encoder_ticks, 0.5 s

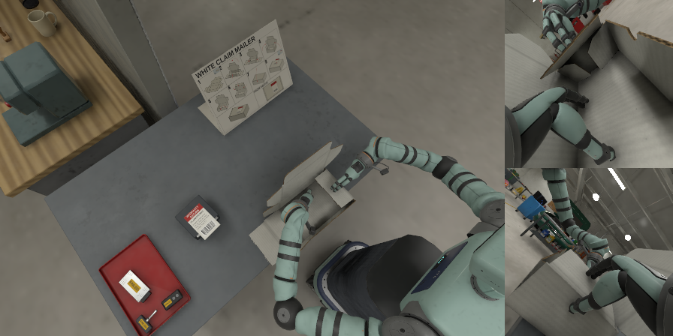R joints 44 40 -26 103 121 -65 -33, 483 -41 885, 4 58 -81, 6 81 58, 56, tips 13 9 107, 17 75 107, 4 79 105. L joints 58 47 -44 99 100 -73 -4, 523 90 813, 2 -3 -100, -28 96 -4, 81, tips 14 9 102, 18 -89 104, 3 -89 105. Torso joints 174. Base. Camera 462 416 1887, 27 -24 -93, -65 -76 0
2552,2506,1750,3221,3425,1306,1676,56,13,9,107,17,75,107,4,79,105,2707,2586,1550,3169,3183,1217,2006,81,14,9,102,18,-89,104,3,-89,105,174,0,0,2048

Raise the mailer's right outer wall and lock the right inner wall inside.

2555,2503,1748,3217,3422,1305,1673,78,13,-6,104,18,85,105,4,84,106,2707,2579,1539,3154,3182,1209,2000,71,12,5,102,18,-89,104,5,-77,108,173,0,0,2048
